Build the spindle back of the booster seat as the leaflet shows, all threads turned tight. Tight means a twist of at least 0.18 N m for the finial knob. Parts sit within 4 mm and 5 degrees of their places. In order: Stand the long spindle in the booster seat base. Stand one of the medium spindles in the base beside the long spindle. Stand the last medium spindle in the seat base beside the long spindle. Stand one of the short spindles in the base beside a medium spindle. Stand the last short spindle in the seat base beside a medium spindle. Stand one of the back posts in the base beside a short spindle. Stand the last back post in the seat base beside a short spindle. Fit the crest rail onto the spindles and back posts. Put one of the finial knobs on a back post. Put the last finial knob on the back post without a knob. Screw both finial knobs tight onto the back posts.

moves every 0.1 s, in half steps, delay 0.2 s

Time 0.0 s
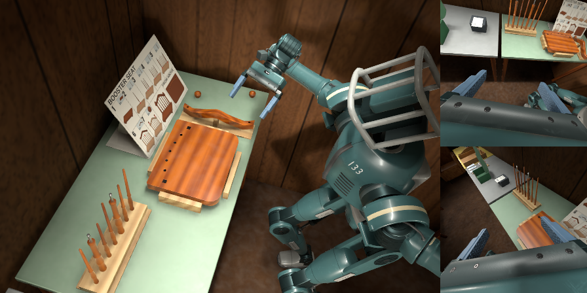C552 R533719463446560441426500567110e570740546 L581736304434566537547498588110e682723316

hold
R500496500 L500496500
R500484500e500484500 L500484500e500484500
R500468500e500468500 L500468500e500468500
R500456500e498458498 L500456500e500458500
R500448500e495452495 L500448500e498456498
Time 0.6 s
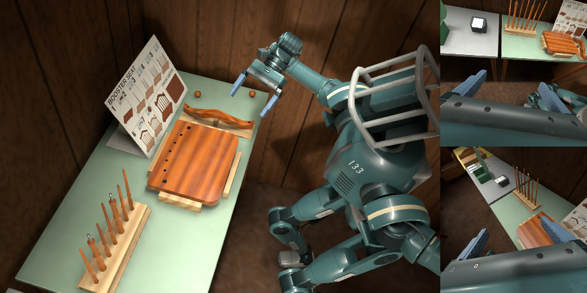C552 R533717463446560441426500567110e570739546 L581733304434566537547498588110e682722316

R500450500e496452497 L500450500e498454500
R500464500e500462500 L500462500e500462500
R500464500e500462500 L500462500e500464500
R500464500e502464500 L500466500e500464500
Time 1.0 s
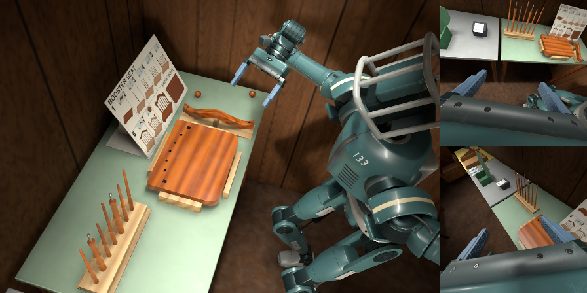C552 R533706463446561441426500567110e569729545 L581722304434566537547498588110e681712316

R500462500e502462500 L500464500e500462500
R500460500e502460500 L500460500e500460500
R500462500e504460503 L500462500e502458500
R500474500e507468505 L500474500e504462503
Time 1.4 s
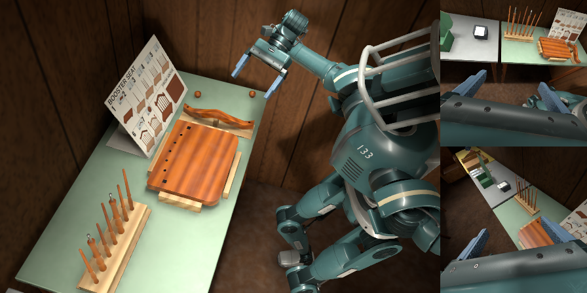C552 R533698463446560441426500567110e570721545 L581714304434566537547498588110e682704316

L500488500
R500498500
hold
hold
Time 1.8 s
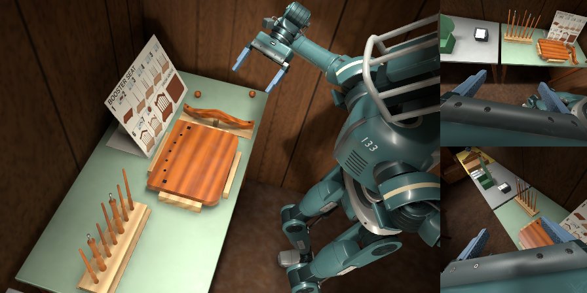C552 R533693463446560441426500567110e571714546 L581709304434566537547498588110e682697316

hold
hold
B504502494
B511505481
B519508467
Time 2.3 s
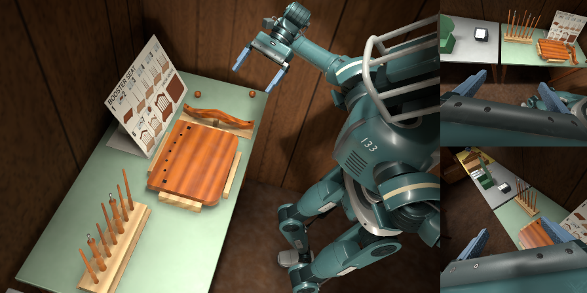C552 R533693463446560441426500567110e570714546 L581709304434566537547498588110e682697316

B526510454
B533512444
B537514436
B541515430
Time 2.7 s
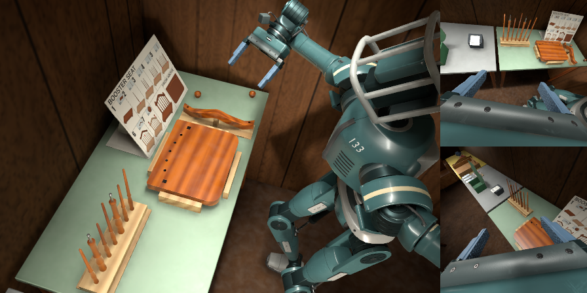C552 R529693470440560448434499575110e574714548 L558709307439566544557498582110e664697309

B542515428
B542515428
B539515433
B535513439
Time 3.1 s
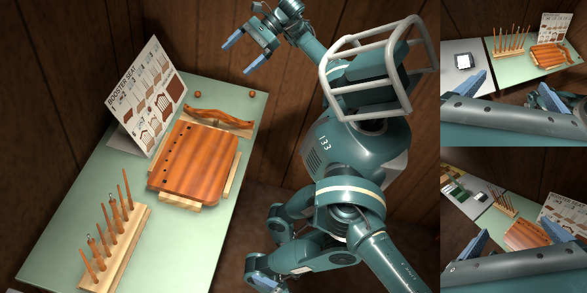C552 R521693486430560462452500588110e582714552 L515709320450566556573498568110e620697299

B530511447
B523509460
B516507472
B508504485
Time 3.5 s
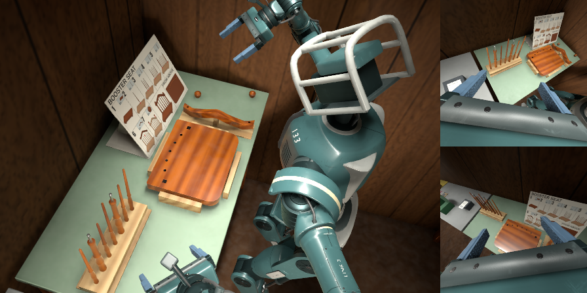C552 R518693499425561475468500595110e591714554 L483710337461566564584498554110e580697298

hold
hold
hold
hold
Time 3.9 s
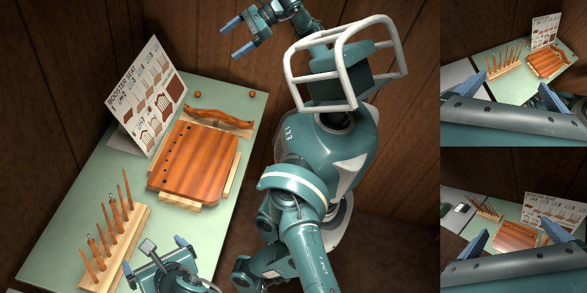C552 R518693502424560478472500596110e593714554 L476709342463566566586498551110e568697299

R498504502 L495502503
R499528506 L484512520500496500500
R498556514500502500460 L468524541498488500460
R494584523500504498460 L448538562496480497460
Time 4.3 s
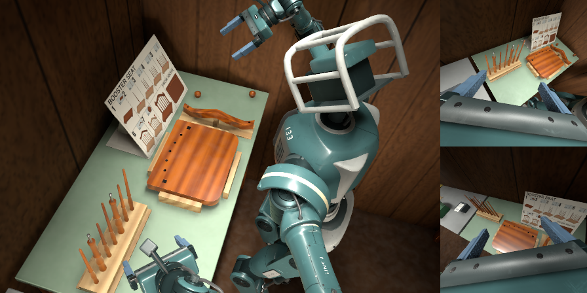C552 R518694502423560478472500596110e593714554 L476710342462566565586498551110e569697299

R491604529501506496460 L436546576494472497460
R489612530501506496460 L429550581492466497460
R489616530501508496460 L427552581493462495460e419452512
R493612529501508496463 L429552579495462495460e405456518
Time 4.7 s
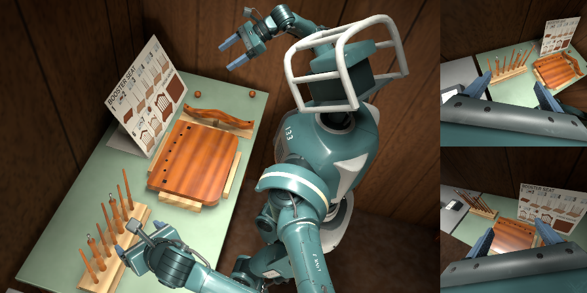C552 R516714507424562481475500597081e605722554 L464719356454569556576498565086e562692299

R497608526500508498500 L434550576494462497468e393476522
R503586519500506498500 L448538562496468497500e403500519
R506562511500504498500 L462526544498478498500e423524513
R509548508500504498500 L468520533498482500500e431546510
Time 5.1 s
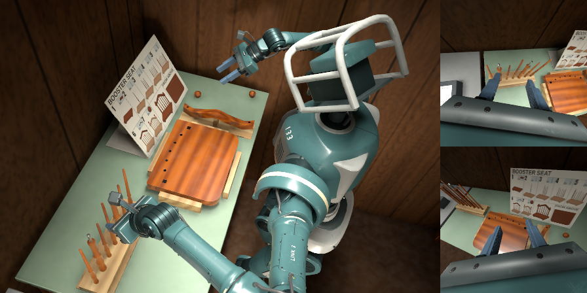C552 R515738513424564485480500598045e620726552 L450730373444573538555499583050e541684303

R509548508498504498500 L468520533498484500500
R509546508498504498500 L470520533498486498500
R509544508500504498500 L471518525500486500500e421666531
R510540504500504498500 L475518516500486500500e437662546
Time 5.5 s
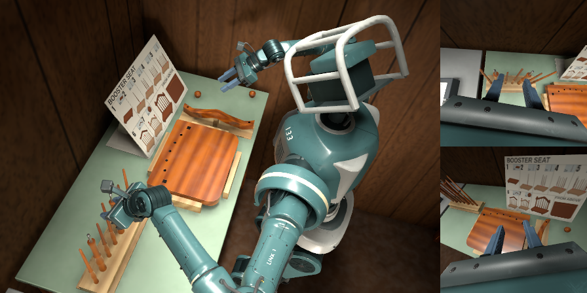C552 R517749515425565487483500599040e626725551 L443735381440575529544500590040e524694306

R512538502 L478516521500490500500e450616552
R513538504500502498500 L479518525498492498500e459568548
R513538506500502498500 L479516525498490498500
R511540504500502498500 L477516524500490500500
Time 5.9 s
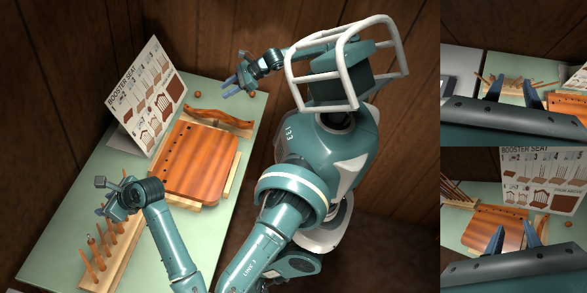C552 R519758516425566489485500599040e630723550 L437739386439575524536499593040e510725314

R517562507500504498500 L475522526500492500500
R525588510500506498500 L473526528500492498500
R523584510 L480518519498494498500
R517564509500502500500 L492506509
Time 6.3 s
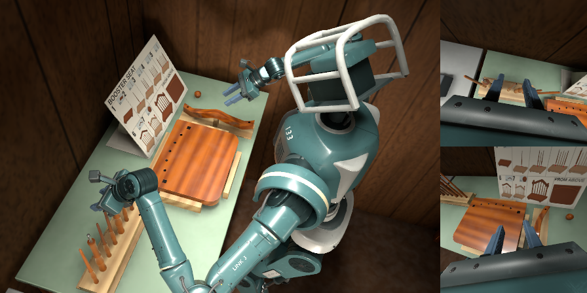C552 R523770518426567491488500599040e632722549 L432743392438576519529499596040e503733323

R510536504
R504512501500502498500
hold
hold
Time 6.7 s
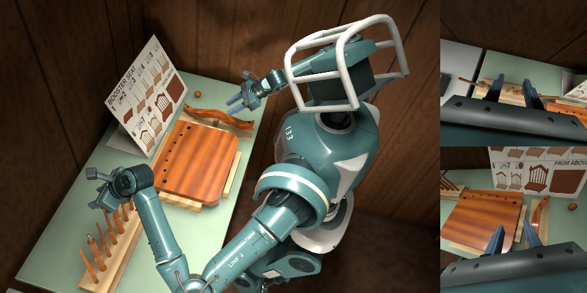C552 R526782519426567492489500599040e634724548 L431745394439577518527500596040e500736327

hold
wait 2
L502518502502500500488
L503538505
L503546505
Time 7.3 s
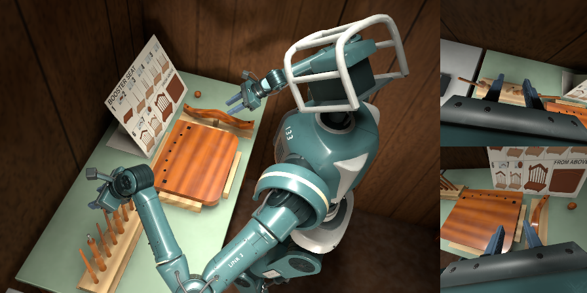C552 R526782519427568493490500600040e634725548 L431745394439577518528500596040e501736327

L501550504
L500544502
L500536500
L500518500
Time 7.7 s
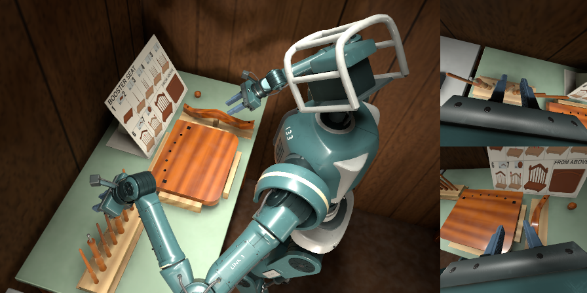C552 R526782519427568493490500600040e634725548 L431754395438577518528499596028e503738325

L500506500
hold
L500500500500500500472
hold
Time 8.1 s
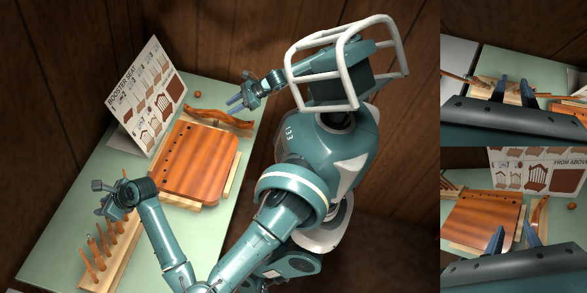C552 R526782519427568493490500600040e634725548 L431759395438577518527499596028e505740325

hold
hold
hold
hold
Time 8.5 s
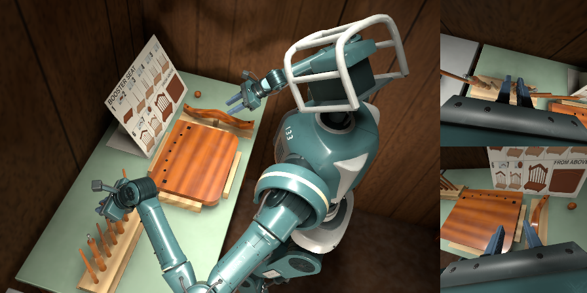C552 R526782519427568493490500600040e634725548 L431759395438577518527499596009e505740325

hold
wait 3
L500468498
L502438498
L508430499
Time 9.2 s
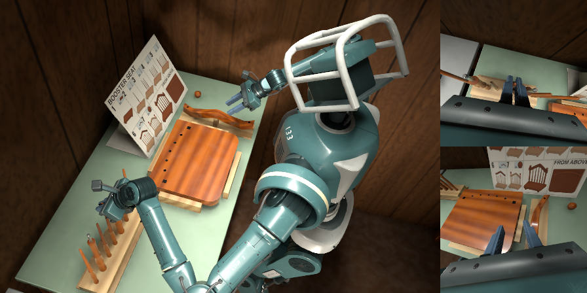C552 R526782519427568493490500600040e634725548 L431759395439577518527499596006e505740325

L518442501500502500500
L543466510500504500500
L568490528500504500500
L572500565500506500500
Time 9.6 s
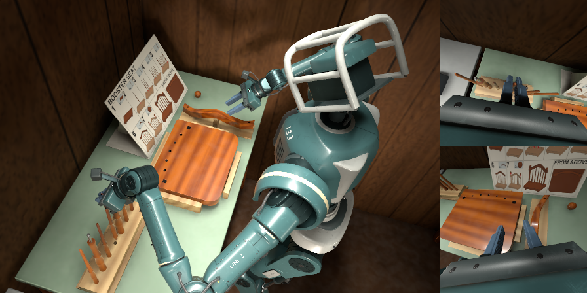C552 R526782519427568493490500600040e634725548 L434745395438577519529499596006e502736326

L562496600500508500500
L548492622500510498500
L538488629500510498500e437492603
L534486630502512500500e440454589
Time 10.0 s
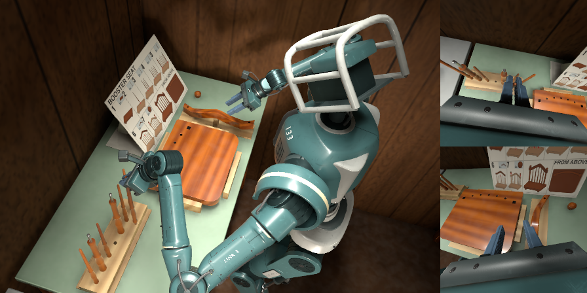C552 R526782519427568493490500600040e634725548 L449744412439576522533499594006e498739333

L532484628502512500500e449450595
L532486630502512498500e458454600
L534488630502512500500e469456604
L536492628500512500500e481462608
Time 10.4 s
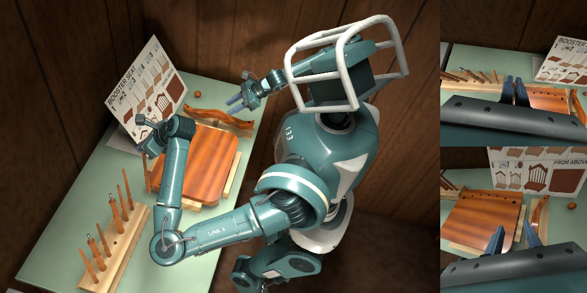C552 R526782519427568493490500600040e634725548 L457740440442577527541499591006e485734355

L539496627500510498500e491462610
L539506623502510498500e502476604
L538516618502508500500
L528520592502506500500
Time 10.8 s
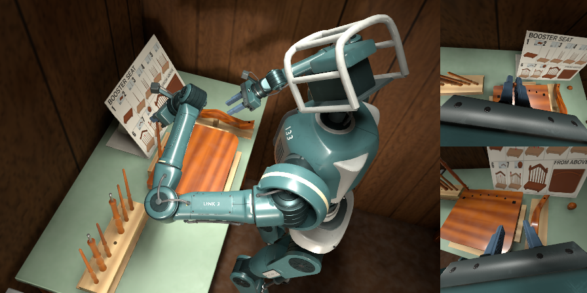C552 R526782519427568493490500600040e634725548 L465739469444577531548500588006e480724379

L519520564
L507514532
hold
hold
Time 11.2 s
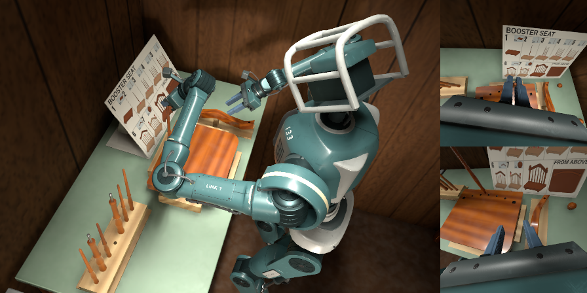C552 R526782519427568493490500600040e634725548 L471743487445576534551499586006e483723397

hold
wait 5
L500502500
L498506502498500502500
L497510504
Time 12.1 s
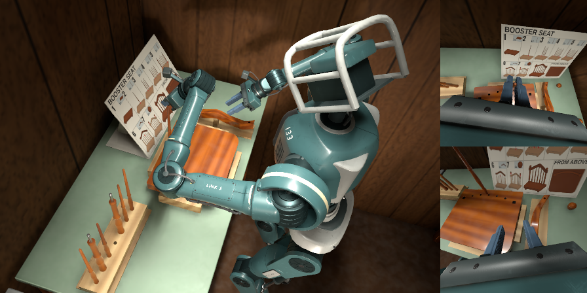C552 R526782519427568493490500600040e634725548 L471743487445576534551499586006e483724398

L497510504
L500510502
L500510500
L500512500
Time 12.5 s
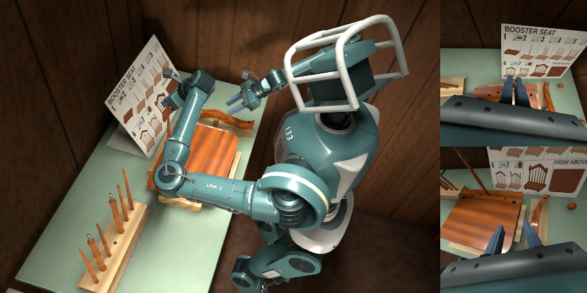C552 R526782519427568493490500600040e634725548 L470745487444576533551500586006e483724399

L500512500
L500512500
L500516500
L498518500
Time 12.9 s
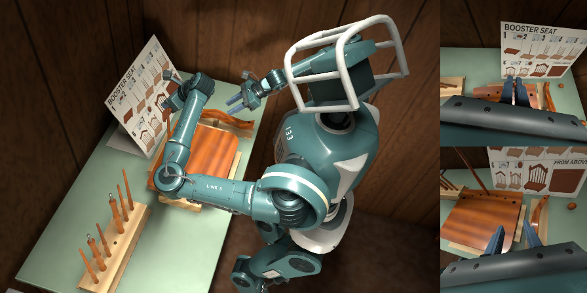C552 R526782519427568493490500600040e634725548 L470747488445576534551500586006e483725398

L498522500
L498524500
L496526499
L496528499
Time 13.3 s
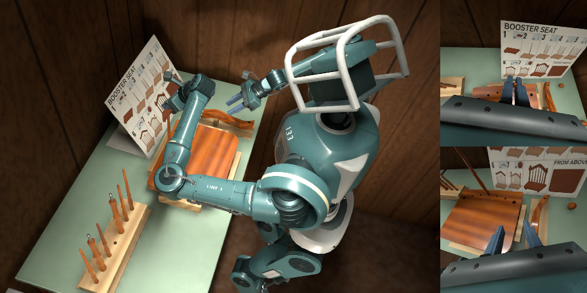C552 R526782519427567493490500600040e634725548 L471748488444576534552500586006e484726398

L496528499
L498528500
L498528500
L496528499
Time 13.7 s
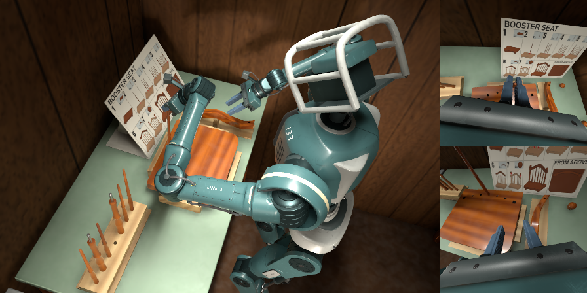C552 R526782519427567493490500600040e634725548 L471750488444576534552500586006e484727398

L496528499
L496534499
L498502502500500500500
L498502500496500497500
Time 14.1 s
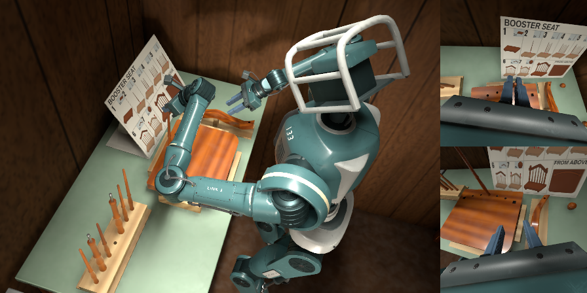C552 R527782519426567493490500600040e634725548 L471751488444575534552500586006e484728397

hold
hold
L500502498
hold
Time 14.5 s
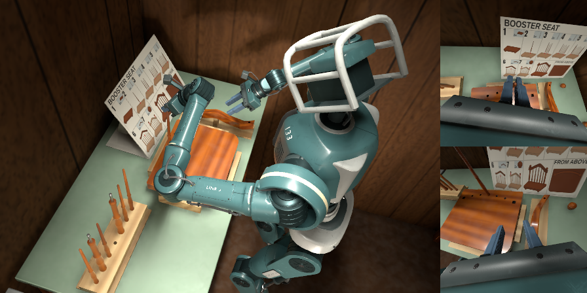C552 R526782519427568493490500600040e634725548 L470751488444576534552500586006e484728398

L500502498498500498516
hold
hold
hold
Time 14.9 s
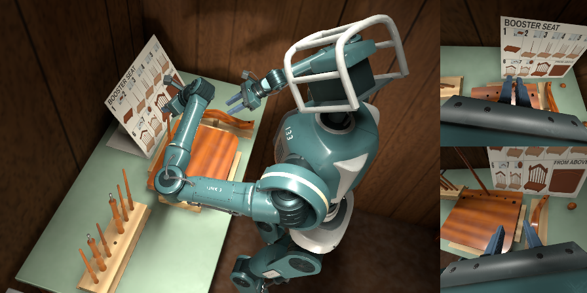C552 R526782519427568493490500600040e634725548 L470752487444576534552500586013e484728397

L500500500498500500500
hold
hold
L507468495
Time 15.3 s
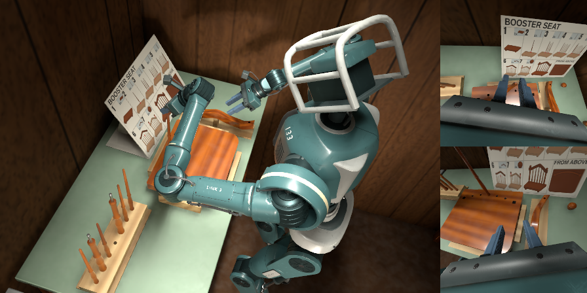C552 R526782519427568493490500600040e634725548 L470752487445576533552500586022e484728398

L514436488500500500518
L514430476500498500500e488452490
L503442458500496500500e483448471
L480472427500492500500
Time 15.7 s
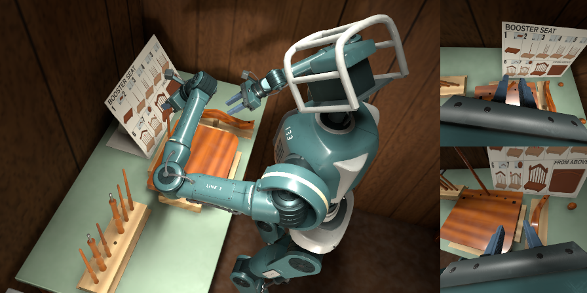C552 R526782519427568493490500600040e634725548 L472743486445576533552500586027e483725398

L458498401500488500500
L445514385500486498500
L438516381500484498500
L434516379500482500500
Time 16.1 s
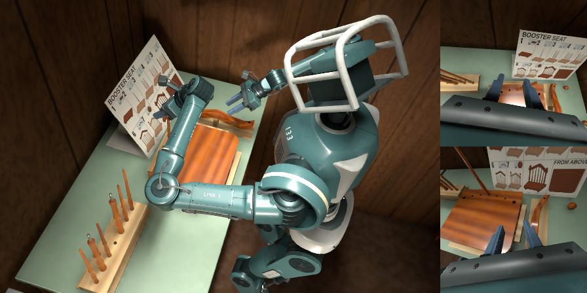C552 R526782519427568493490500599040e634725548 L466738468442576529545500589040e479719385

L433518383500484500500
L430528388498484500500
L430538400498486500500
L444540427500490500500
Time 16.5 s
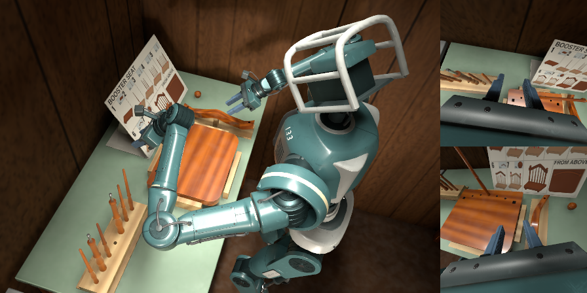C552 R526782519427568493490500599040e634725548 L452742442440577522534499594040e480722360

L461536455
L478522478
L493508495
hold
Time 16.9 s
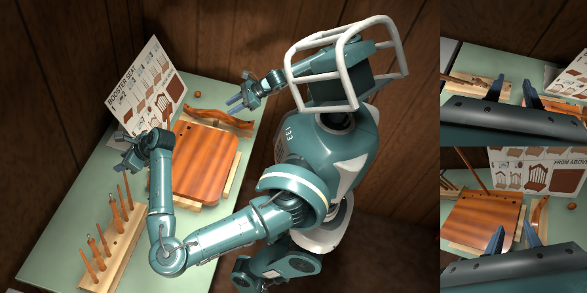C552 R526782519427568493490500600040e634725548 L441750428439577519528499596040e486724345

hold
hold
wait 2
L500526500500498500488
L502554500
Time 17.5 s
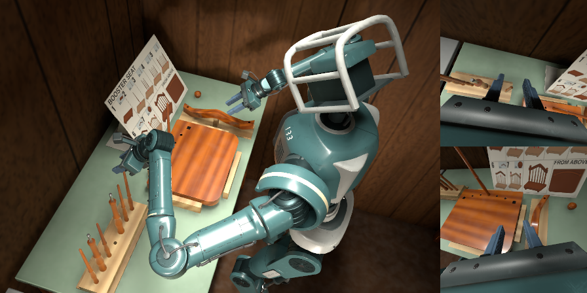C552 R526782519427568493490500600040e634725548 L440751427439577519528499596040e486725344

L502562498
L500552498
L500530500e502504498
L500508500
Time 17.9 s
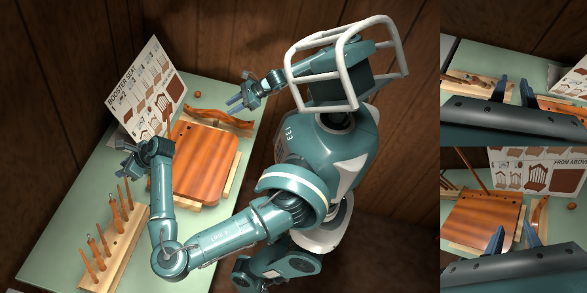C552 R526782519427568493490500600040e634725548 L441760427439577518528499596028e487728344

L500500500
L500500500500500500472
hold
hold
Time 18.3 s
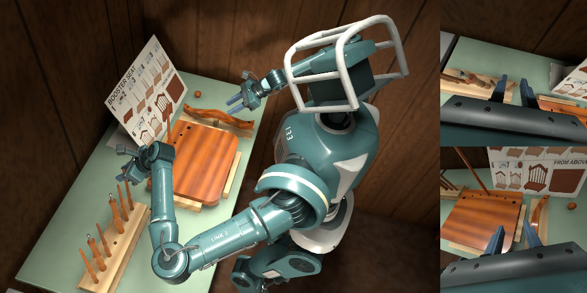C552 R526782519427568493490500600040e634725548 L441764427438577518528500596028e488729343

hold
hold
hold
hold
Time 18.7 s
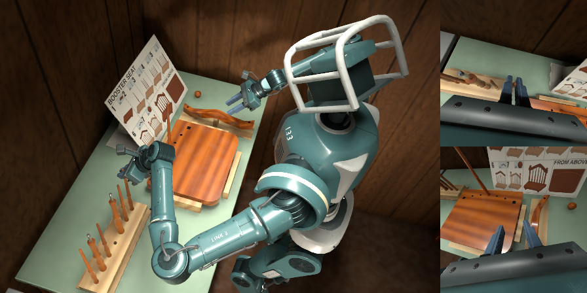C552 R526782519427568493490500600040e634725548 L441764427438577518528500596007e487729343

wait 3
L500472500
L502440500
L503418507
L505416517500502500500
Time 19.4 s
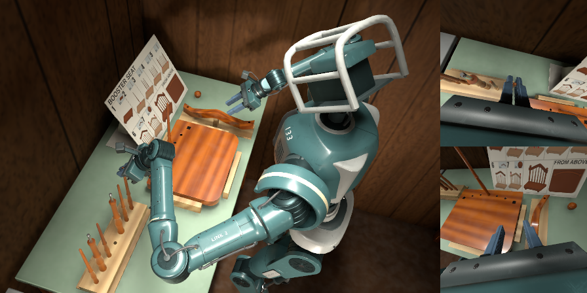C552 R526782519427568493490500600040e634725548 L441759427438577518528499596006e487728343

L513440541500504500500
L520470569500506500500
L526494596500508502500
L531508611500510502500
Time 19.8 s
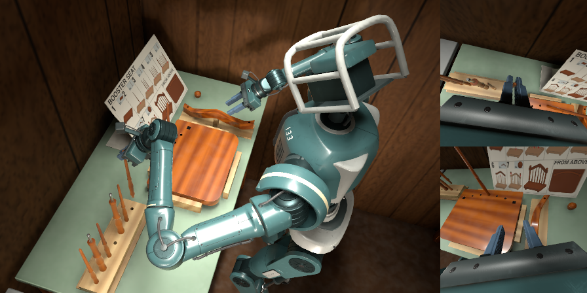C552 R526782519427568493490500600040e634725548 L443744434439577519530499595006e484723349

L536504620500512500500
L535494622500514500500e492488604
L536488620500514500500
L538486620500512500500
